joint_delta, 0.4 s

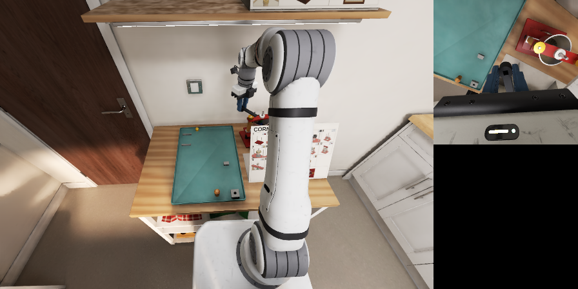R joints 0 29 87 0 64 -34, 635 3 1161, 0 0 -100, 57 -82 0, 23. Torso joints 610. Base. Head -2 50. Camera 1 147 1637, 65 -2 -76, -4 -100 0

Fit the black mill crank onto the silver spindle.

R531540451500511295477 B500500500
